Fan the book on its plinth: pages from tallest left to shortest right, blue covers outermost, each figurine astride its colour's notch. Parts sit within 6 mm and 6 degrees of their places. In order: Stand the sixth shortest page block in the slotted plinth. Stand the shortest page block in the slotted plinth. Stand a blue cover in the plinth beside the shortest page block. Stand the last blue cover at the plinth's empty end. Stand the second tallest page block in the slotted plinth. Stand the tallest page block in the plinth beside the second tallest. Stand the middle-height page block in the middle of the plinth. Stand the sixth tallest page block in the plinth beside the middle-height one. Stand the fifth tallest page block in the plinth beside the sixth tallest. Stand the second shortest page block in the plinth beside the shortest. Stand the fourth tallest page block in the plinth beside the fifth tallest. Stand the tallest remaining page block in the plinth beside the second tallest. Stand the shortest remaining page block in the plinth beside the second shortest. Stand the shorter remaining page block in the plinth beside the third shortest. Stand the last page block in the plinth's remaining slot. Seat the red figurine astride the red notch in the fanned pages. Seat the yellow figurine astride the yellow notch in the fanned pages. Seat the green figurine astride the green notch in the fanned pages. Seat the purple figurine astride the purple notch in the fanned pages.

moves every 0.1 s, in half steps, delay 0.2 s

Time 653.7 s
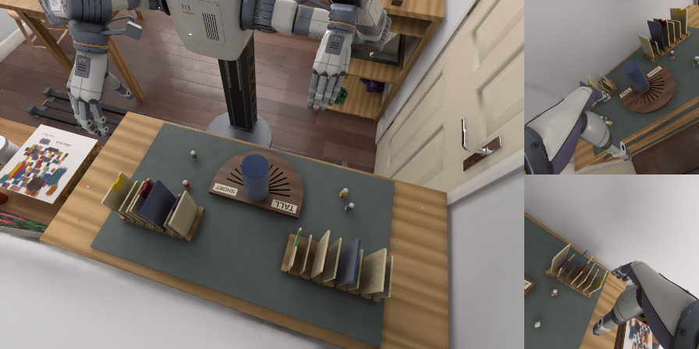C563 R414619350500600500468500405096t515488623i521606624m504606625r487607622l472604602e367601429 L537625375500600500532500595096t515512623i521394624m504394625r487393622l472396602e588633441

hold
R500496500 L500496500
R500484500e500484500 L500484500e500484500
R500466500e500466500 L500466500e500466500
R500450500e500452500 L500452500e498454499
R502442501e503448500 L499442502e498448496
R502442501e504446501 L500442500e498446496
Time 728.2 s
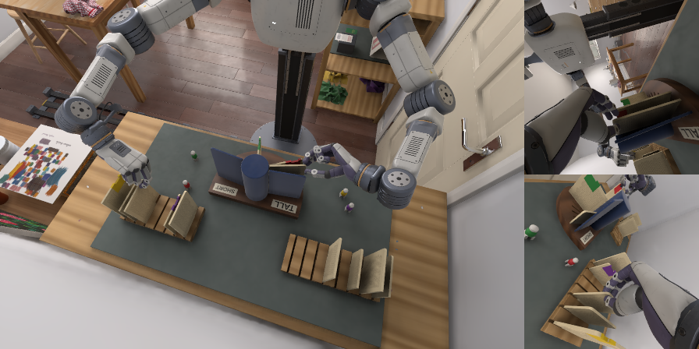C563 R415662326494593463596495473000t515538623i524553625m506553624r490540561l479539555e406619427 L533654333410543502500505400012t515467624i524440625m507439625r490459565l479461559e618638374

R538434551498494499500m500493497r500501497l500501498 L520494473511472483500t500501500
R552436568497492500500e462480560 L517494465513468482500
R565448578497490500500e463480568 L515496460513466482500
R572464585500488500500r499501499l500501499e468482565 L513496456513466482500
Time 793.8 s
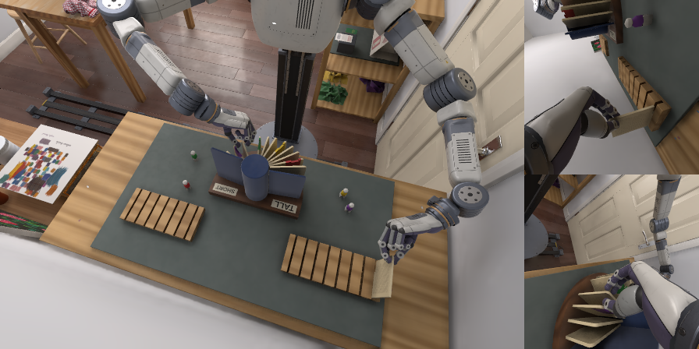C563 R484669363518592466594495534013t515532625i524561625m506561625r490541563l478540557e403609429 L582670275469550419594502465000t515460625i524446626m506445625r490460561l479461555e632636383

R471448512494504500500r500499501l500500501 L494448513499496502500r500499497l500499498
R449450507490510499500 L484438525499494502500e540470521
R431450501486514498500i500501500r500499501 L471424541499494502500
R416452497484514500500e471482568 L462412554500494500500r499499498l500499499
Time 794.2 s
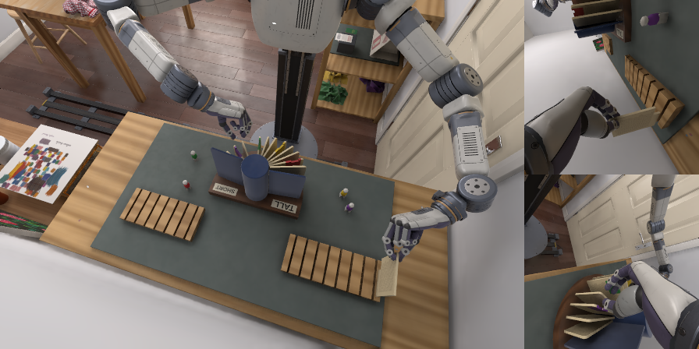C563 R480660365517591463594495532015t515532625i524562625m506562625r490541565l478540559e401606433 L582661276470549418594503467000t514460625i524446626m506445625r491460558l479460553e635634384

R410458492484514500500 L453412562498494499500
R410460489484514500500 L450418565497494500500
R409462486486514501500 L445426568499494502500i498511496r500498499l500499499
R411462485486514501500 L441432573500494500500
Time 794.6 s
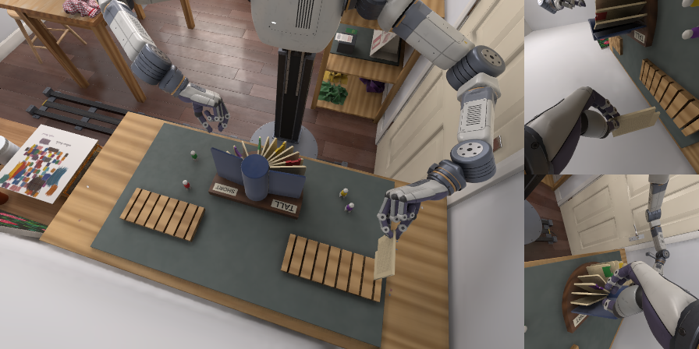C563 R464650364514587452597498523015t515532625i524562625m506562625r490540566l478540559e394603447 L574644287474549417596502471000t514460625i524446626m506445625r490459557l478459552e645625390

R409462486484514500500e489496551 L435438576500494500500
R408464488484514500500e492492543 L433444579499494502500
R408462488484514500500 L430450582
R411464487487514500500 L429456584500496500500e501480496
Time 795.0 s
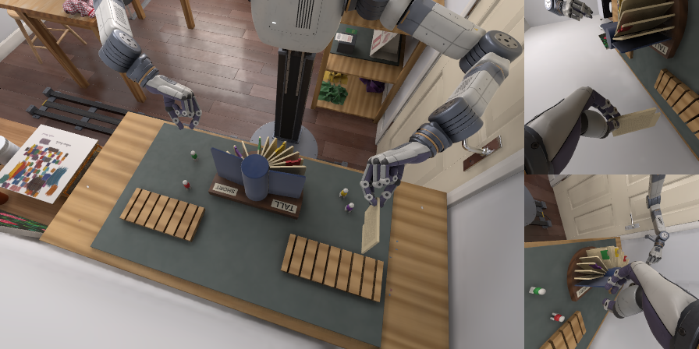C563 R445642361509581442599499514016t515532625i524562625m506562625r490540566l478540559e391603457 L562631302478548415597502476000t514460625i525447626m506445626r490457556l478458551e650617394

R419466487487514500500 L427462583500494500500e489486485
R432472487489512501500 L426466581499494502500e483496477
R450480491492508501500 L424472583500494503500
R467488496494506500500 L422474583502494501500
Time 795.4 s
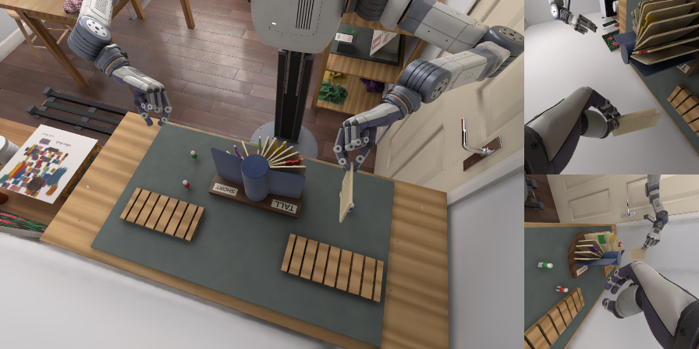C563 R428635358503575434600500504016t515532625i524562625m506562625r490540566l478540559e390602465 L547622319481547414598502479000t514460625i525447626m506445626r490457556l478458551e650613393

R484492497 L420478582500494500500
L419482583499494502500t504480492m499509495
L419488583499492502500
L417490582500492500500
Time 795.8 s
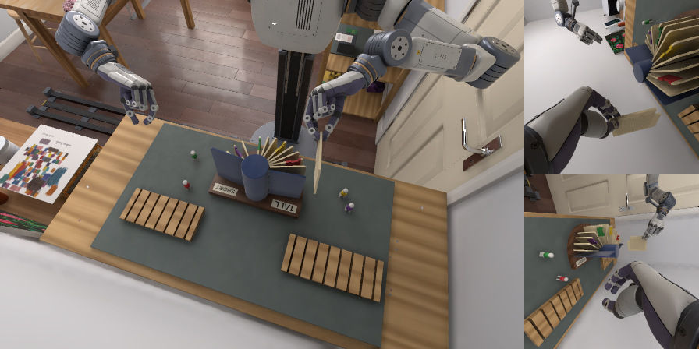C563 R422632357500573432600500501016t515532625i524562625m506562625r490540566l478540559e390603467 L531617335484547413598502483000t514460625i525447626m506445626r490457556l478458551e642615384

L414496582500492500500
L414500582498492499500
L416506583498492499500
L418510585498492499500
